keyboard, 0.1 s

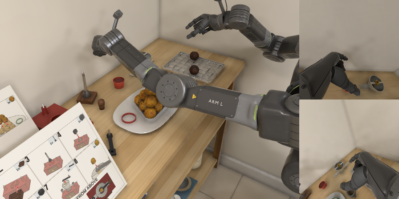R 157 512 1135, -81 59 4, 5 0 100, 51, tips 15 2 124, 15 92 125, 6 44 74, -10 40 66, -21 39 59. L -162 551 1080, 30 64 71, 92 0 -38, 72, tips 15 12 123, 15 -105 124, 6 -43 74, -10 -40 66, -21 -39 60. Base. Camera 772, -1 61 80, 100 1 0

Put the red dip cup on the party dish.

L> d1 f6 w3
